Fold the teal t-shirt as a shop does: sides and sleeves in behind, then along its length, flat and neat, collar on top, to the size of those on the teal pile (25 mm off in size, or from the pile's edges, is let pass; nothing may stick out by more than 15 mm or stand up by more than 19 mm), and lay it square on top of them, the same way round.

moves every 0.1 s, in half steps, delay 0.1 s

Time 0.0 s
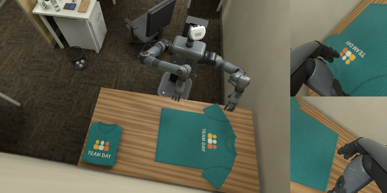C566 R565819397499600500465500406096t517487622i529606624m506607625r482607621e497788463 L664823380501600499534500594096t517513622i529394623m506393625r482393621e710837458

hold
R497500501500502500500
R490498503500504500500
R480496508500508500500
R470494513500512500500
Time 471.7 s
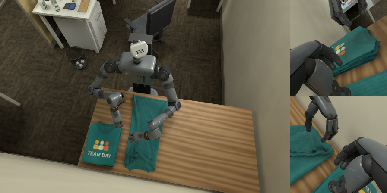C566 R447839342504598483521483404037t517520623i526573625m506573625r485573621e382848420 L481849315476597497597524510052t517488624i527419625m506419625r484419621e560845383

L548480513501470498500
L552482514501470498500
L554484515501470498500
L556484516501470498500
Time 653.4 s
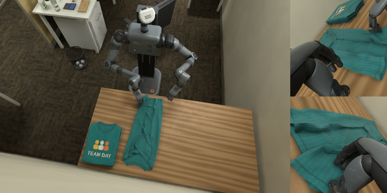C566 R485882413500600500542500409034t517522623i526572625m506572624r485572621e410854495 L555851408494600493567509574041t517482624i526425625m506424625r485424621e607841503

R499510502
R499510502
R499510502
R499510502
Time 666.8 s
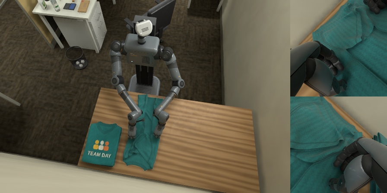C566 R472888329500600500485500401026t517525623i525567624m506568624r485569621e436833435 L524887332500600499535501594016t517467622i525435623m506435624r486436621e572847435

R492506487500498500500t499500500r500499500 L500506500t500499500i500502500m500502500r500503500
R492504487t500503500i500498500m500499500r500495500 Lt499504502i500499501
R493504489t501508499i500496500m500498500 L500506500t499505502m500501501
Rt501510498i500495499 Lt499504502r500502500
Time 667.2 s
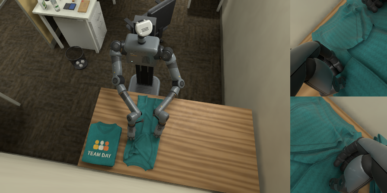C566 R471888327500600499486500401024t517526623i525567624m506567624r486566621e438831434 L524887332500600499535501594012t517465622i525437624m506437623r486439621e572847435

Rt500507499m500498500r500497500 Lt500504501r500502500
Rt500502500i500499500r500497500 Lm500501501r500502500
Rt500498501 Lr500502500
Rr500498500 Lm500501500
R498504499t499498501r500498499 Lt500502501
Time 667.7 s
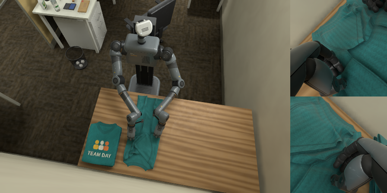C566 R471888326500600499486499401015t518533623i525563624m506564624r486562621e438830434 L524887332500600499535501594014t517468623i525437624m506438624r486442621e572847435

Rt499498501
Rr500498500 Lt500502501
Ri500500501m500500501
Rt500498500
Rm500499500r500498500
R499506497t500499500m500499500
R498506495500498500500
R498506495
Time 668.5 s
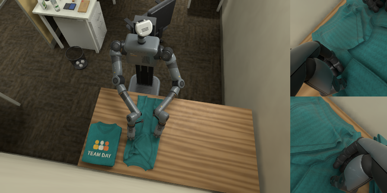C566 R471888326500600499486499401016t517531623i525562624m506563624r486558621e439830433 L524887332500600499535501594014t517468623i525437624m506438624r486442621e572847435

R496506492499500502500
R497506490497500501500
R497506490
R494506492 L500508500
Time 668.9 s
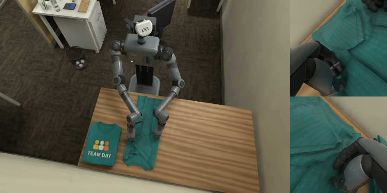C566 R470888325500600498487498401016t517530623i525562624m506562624r486558621e440829433 L524887332500600499535501594014t517468623i525437624m506438624r486442621e572847435

R496506492
R496506492497498501500
R496506492
R496506494
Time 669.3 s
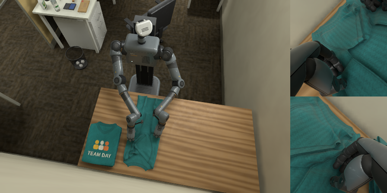C566 R470888323500600497488497401017t517529623i525562624m506563624r486558621e441828433 L524887332500600499535501594014t517468623i525437624m506439624r486442621e572847435

hold
R499506497
hold
hold
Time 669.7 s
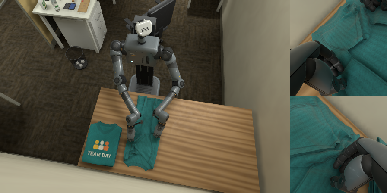C566 R470888323499600497488497401017t517529623i525562624m506563624r486558621e442827432 L524887332500600499535501594014t517468623i525437624m506439624r486442621e572847435

hold
R499498497t500501500r500501500 L500502500
R498488499497500501500t500496500i501506500m500505500r499507500 L502494501t499507501i500495501m500495501r499494500
R499472502496500501500t500491500i501511500m500511500r499512500 L502478501499498502500t499512501i501490501m500489501r499491500
R500456506494502500500t500489500i501512500m500512500r499515500 L500462500497498503500t500512500i501489500m500487500r499487500
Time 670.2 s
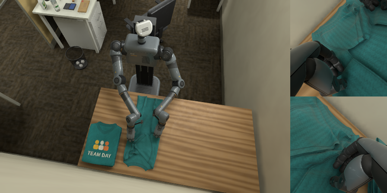C566 R470886322499600496489496401019t517529624i525564625m506564624r486560621e440828433 L524886332500600499535501594017t517470623i525435624m506437624r486441621e572847435

R502444511r499512500 L499450502496500501500
R500444517497498501500 L502448505496500501500r499491500
R500442525497496501500 L506448508496500501500t500502500
R497446533498496499500 L510450514497502501500
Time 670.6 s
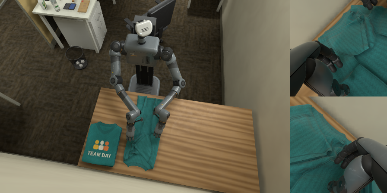C566 R470875325499600492488492401041t517518624i526576625m506576624r485575621e432831434 L524877332499600496534504594040t517481624i526425624m506425624r485427621e574845435

R496444541498494499500 L515448522497504501500
R495448549500494500500 L519450530497504501500
R494450559500492500500e448514520 L523454536497504501500
R493454568500490500500 L528456540497506501500
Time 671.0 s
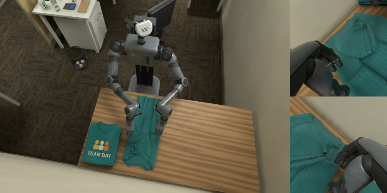C566 R469864333499600491492491401042t517518624i526576625m506576624r485576621e422835437 L527866337498600494536506593042t517483624i526424624m506425624r485424621e580844438

R492458576500488500500 L530458547497508501500
R490462581500486500500 L534460554499508502500
R489466592502486501500 L539462558499508502500
R489470598502484501500 L543466564499510502500
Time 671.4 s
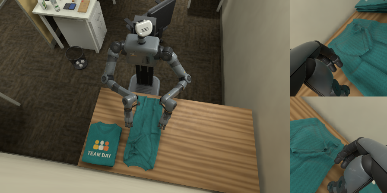C566 R467854350500599489500489401042t517518624i526576625m506576624r485576621e411839444 L534857347496600492541509591042t517483624i526424624m506425624r485424621e589842445

R487476603502482501500e447522549 L546472569499510502500
R486484605502482501500e447520553 L546476569500510500500
R487490597502484501500 L542480561500510500500
R488494581503486499500 L534486552502510501500
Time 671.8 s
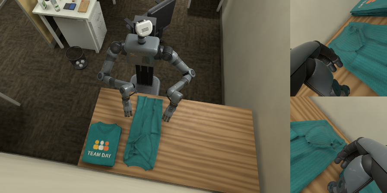C566 R464848372501599489513489401042t517518624i526576625m506576624r485576621e400845455 L543850362495599491547510587042t517483624i526424624m506425624r485424621e598841459

R493498555503490499500 L525494537502506501500
R497502533502494501500 L516498521502504501500
R499502515502496501500 L508500507
hold
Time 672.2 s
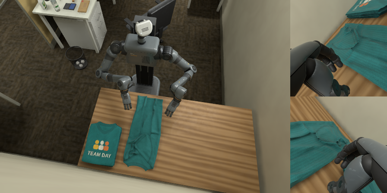C566 R462847385502599489520489403042t517518624i526576625m506576624r485576621e394847462 L548848370494599491552511585042t517483624i526424624m506425624r485424621e601840467

L500500500
hold
hold
B499500506
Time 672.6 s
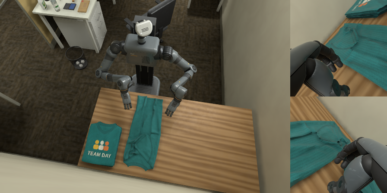C566 R462848385502599490521490403042t517518624i526576625m506576624r485576621e394847463 L548848371494599492552510585042t517483624i526424624m506425624r485424621e602840467

B496500517
B493500530
L505498504 B491500542
R504498501 B489499552
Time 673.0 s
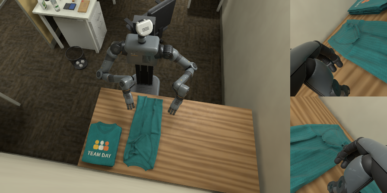C566 R470848386503599490526490404042t517518624i526576625m506576624r485576621e397847460 L557848376495600492547510588042t517483624i526424624m506425624r485424621e604840474

B487499560
R502500501 L502500501 B486499567
B485499571
B483499576
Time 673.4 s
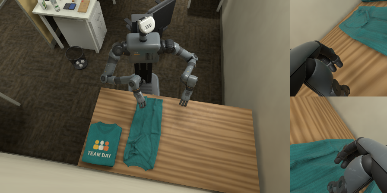C566 R494848390504599491544490411042t517518624i526576625m506576624r485576621e407847450 L581848396496600491530510595042t517483624i526424624m506425624r485424621e609840499

B483499578
B483499579
R500500500 L499500502 B484499577
B484499573
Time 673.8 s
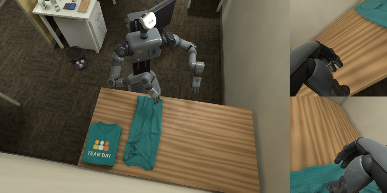C566 R523848401506599492563490423042t517518624i526576625m506576624r485576621e424847439 L606848428498599490507510599042t517483624i526424624m506425624r485424621e609840534

B485499567
B487499559
B489499550
L499500496 B491499540
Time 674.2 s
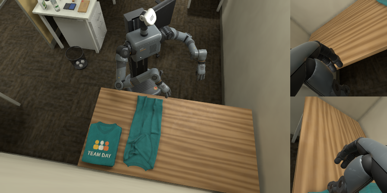C566 R544848416508599493577490437042t517518624i526576625m506576624r485576621e441847433 L620848458500599490488510599042t517483624i526424624m506425624r485424621e602840564

L499500496501500498500 B494499529
R496500499 L499500497 B496499517
R495500496 L498500495
B498500493
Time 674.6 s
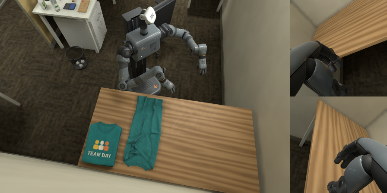C566 R551848422508599494582490443042t517518624i526576625m506576624r485576621e449847432 L624848471502599490480510598042t517483624i526424624m506425624r485424621e596840577

B496500481
B493500468
B491500457
R496500501 L496498499 B489500447
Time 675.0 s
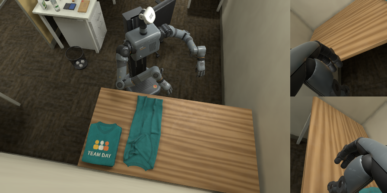C566 R543848420508599494578490438042t517518624i526576625m506576624r485576621e443847435 L619848463501599490487510599042t517483624i526424624m506425624r485424621e598840573

B487500439
R498500499 B485501431
B484501425
L497498501 B483501421
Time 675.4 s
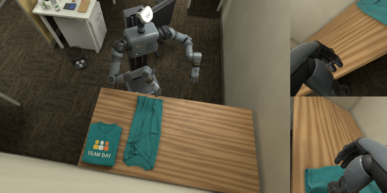C566 R518848416507599492565490425042t517518624i526576625m506576624r485576621e424847449 L601848445499600490505510599042t517483624i526424624m506425624r485424621e600840558

R497500501500502500500 B483501420
R500500500 B482501419
L500500500 B483501421
B484501426
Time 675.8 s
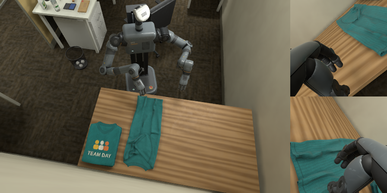C566 R486848419505599491545490411042t517518624i526576625m506576624r485576621e403847473 L574848428497600491528510596042t517483624i526424624m506425624r485424621e600840538

B485501432
B487501441
L502500501 B489501450
B491500460
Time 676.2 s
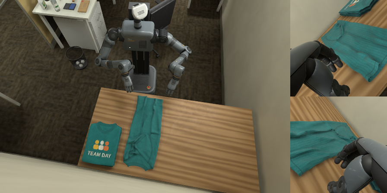C566 R461848427503599490527490404042t517518624i526576625m506576624r485576621e389847496 L548848418495600491546510588042t517483624i526424624m506425624r485424621e595840520

R503500499 L502500501 B494500472
L504500501 B496500485
R504500499500498500500
hold
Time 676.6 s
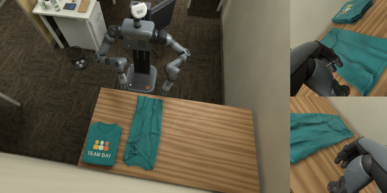C566 R452848431502599490520490403042t517518624i526576625m506576624r485576621e385847508 L539848416495600492552510585042t517483624i526424624m506425624r485424621e592840513

L502500501
hold
R498500499
hold
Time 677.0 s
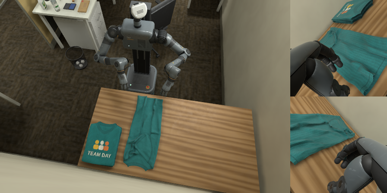C566 R453848431502599490521490403042t517518624i526576625m506576624r485576621e385847508 L540848417495599491552510585042t517483624i526424624m506425624r485424621e592840514

hold
R507502498500502500500 L498502499500498500500
R514506496501504498500 L496506499499496502500
R528510493499506497500 L496510499501494503500
R540516489499510497500 L494516498501492504500
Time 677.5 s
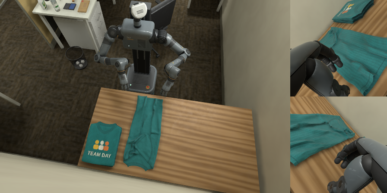C566 R455848431503599490520490403042t517518624i526576625m506576624r485576621e386848507 L539849416494599491551511586042t517483624i526424624m506425624r485424621e592840514

R552524485499512496500 L491522497501488504500
R560528481498514493500 L489528496501486504500
R562532482498516493500 L489532496500486506500
R559534483498514495500 L491534497500486506500
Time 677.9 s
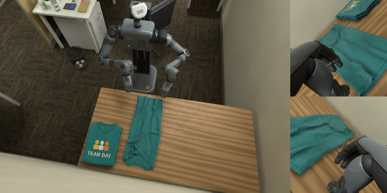C566 R465853427505599489511489401042t517518624i526576625m506576624r485576621e394850503 L537853416492599491543511589042t517483624i526424624m506425624r485424621e590843515

R554536485498512495500 L490534499500488506500
R549536488498512495500 L490534499501488504500
R544538488498510495500 L491536497501490504500
R538538488497508497500 L491538497501492504500
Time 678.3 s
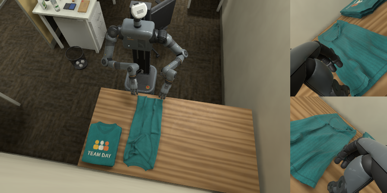C566 R477861424508599487500487401042t517518624i526576625m506576624r485576621e404852500 L535861415488599491534513593042t517483624i526424624m506425624r485424621e587847518

R531538490499508497500 L492538497499492502500
R528538493499506497500 L492538497499494502500
R521540495499504497500e511504500 L492540497
R515540495 L492540499500498500500
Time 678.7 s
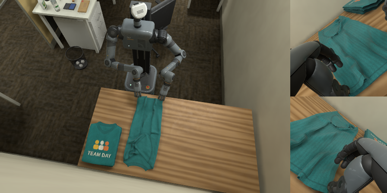C566 R485869421509599486494486401042t517518624i526576625m506576624r485576621e410854500 L533869414486599490528514595042t517483624i526424624m506425624r485424621e584851520

R508540494500502500500 L492540499
R507540498 L494540498
R504536499 L496536499
R502530501 L498530499
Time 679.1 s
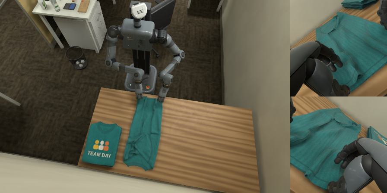C566 R488878420509598485493486401042t517518624i526576625m506576624r485576621e411855501 L532878414486599490527514595042t517483624i526424624m506425624r485424621e582854522

R502520501 L498518499
R500512500 L497512501
hold
hold
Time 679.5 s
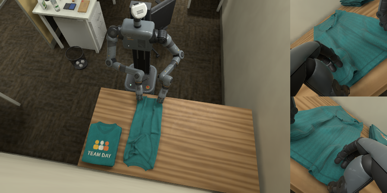C566 R488883420509598485493486401042t517518624i526576625m506576624r485576621e412856502 L532883413486599490527514595042t517483624i526424624m506425624r485424621e581855522

hold
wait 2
R500502500 L500502500
R500506500 L500506500
R500510500502500501500 L500508500
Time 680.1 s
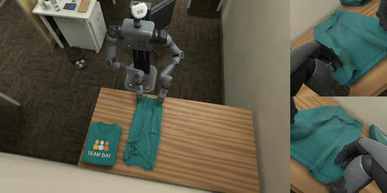C566 R488883420509598485493486401042t517518624i526576625m506576624r485576621e412856502 L532883413486599490527514595042t517483624i526424624m506425624r485424621e581855523

R500510500 L500508500
R500508500502500501500 L500508500503500499500
R500508500 L500508500
R501510498502500501500 L501508498501500498500
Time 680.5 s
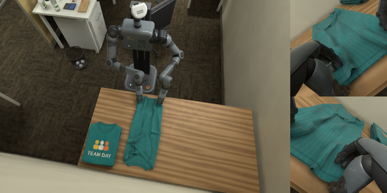C566 R488885420509599487493487401042t517518624i526576625m506576624r485576621e412856503 L532885413487599491527512595042t517483624i526424624m506425624r485424621e580855523

R500510500 L500510500501500498500
R500508500502500501500 L500510500
R500510500 L500508500
R500510500502500501500 L500508500501500498500
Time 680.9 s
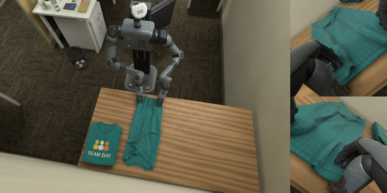C566 R488887420509599488493488401042t517518624i526576625m506576624r485576621e412857503 L532887413488599491527512595042t517483624i526424624m506425624r485424621e580855522

R500512500m500500501 L500512500
R501500498500500500500 L500500500
hold
L501500498499500502500
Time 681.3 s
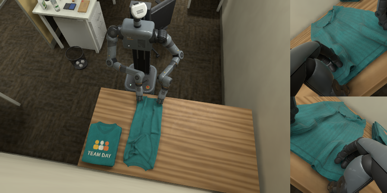C566 R488887420509599488493489401042t517518623i526576625m506576625r485576621e413857503 L532887413489599492527511596041t517482624i526424624m506425624r485424621e580855522

L500500500
Rm500501500
Rm500501500
R498502499
R497502501m500501500 L500502500
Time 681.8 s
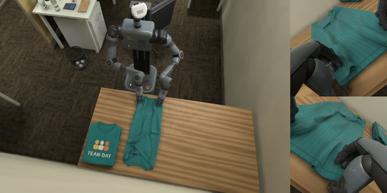C566 R488887420508599488493488401042t517518623i526576625m506575625r485576621e413857503 L532887413488599492527512595042t517483624i526424624m506425624r485424621e580855522

R500504500 L498504499
R500504500 L498506499
Lt500499500
hold
